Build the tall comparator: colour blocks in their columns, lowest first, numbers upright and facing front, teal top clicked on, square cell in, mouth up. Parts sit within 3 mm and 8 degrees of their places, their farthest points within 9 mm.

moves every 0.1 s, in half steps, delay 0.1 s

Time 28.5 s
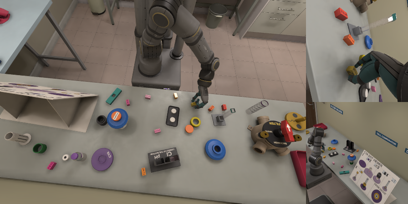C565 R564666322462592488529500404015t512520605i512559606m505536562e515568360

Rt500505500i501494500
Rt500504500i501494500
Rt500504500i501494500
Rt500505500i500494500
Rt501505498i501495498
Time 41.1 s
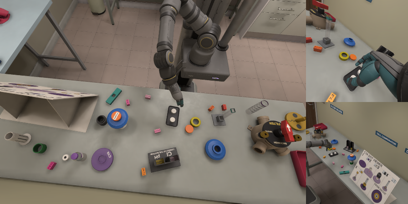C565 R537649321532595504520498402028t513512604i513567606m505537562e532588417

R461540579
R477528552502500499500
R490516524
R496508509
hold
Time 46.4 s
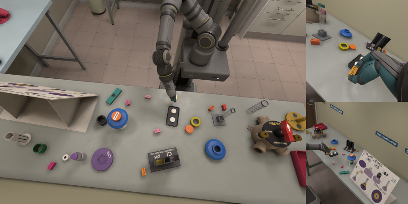C565 R535656326535594501499501400014t513520604i512557605m505538552e534588424

R467468426498550500500
R467472426500550500500
R470474424500548500500
R470476422500548500500
R471476420500548500500
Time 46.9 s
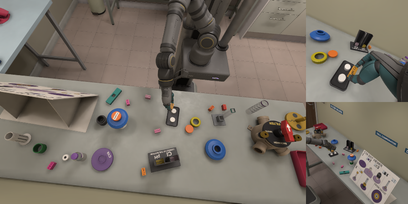C565 R528650311533594489466501406014t513520604i512557605m505538552e540578412

R470476416500550502500
R471474412500550502500
R472472406498550501500
R472468400498550501500
R474464392498550501500t500513496
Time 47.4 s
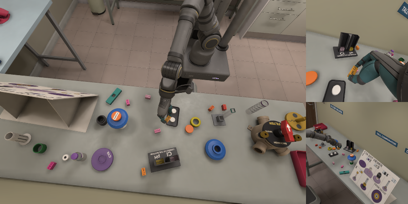C565 R522646294528594479437502423014t513520604i512557605m505538552e549572394

R473462386500550502500
R474460382500550502500e520536396
R473460378500550500500
R473462378500550502500
R474466382500550502500
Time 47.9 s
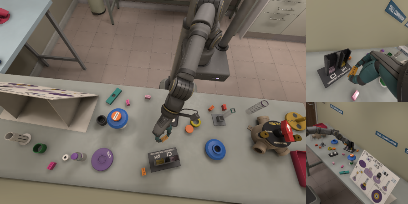C565 R517638271520593470415502448015t512520604i512557605m505538552e555577374

R479472398501548502500
R484480416501546502500
R491492444502536500500
R496500466500524500500
R498502485500514502500
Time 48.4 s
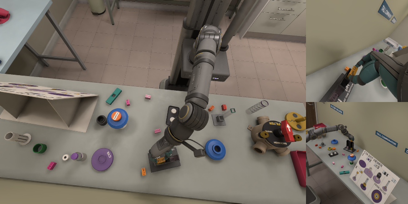C565 R513633252510594466403502477014t512520604i512557605m505538552e559600350

hold
R498500500
hold
hold
hold
hold
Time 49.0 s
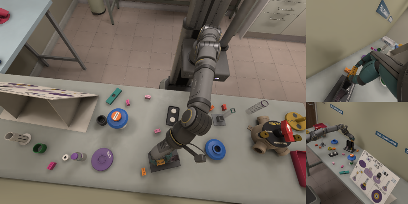C565 R513633251508594466402501480014t512520604i512557605m505538552e559602349

hold
hold
hold
R500498502
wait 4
R500508500508500500500
R501514504512500501500e509582463
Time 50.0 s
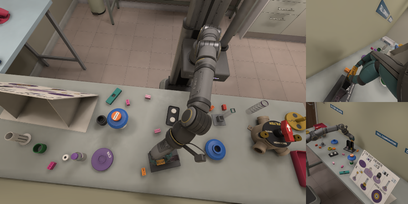C565 R513633251508594466402501480014t512520604i512557605m505538552e559602349

R503522505514500502500e510574468
R502524507512500501500e505538487
R501520504e500508498
R500516502
hold
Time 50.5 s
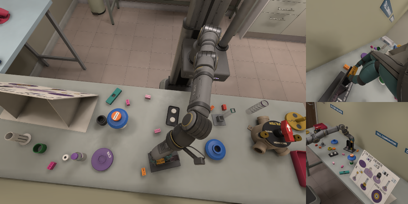C565 R513637252508596473402502480014t512520604i512557605m505538552e560612345

hold
hold
hold
hold
R500504500
R500502502
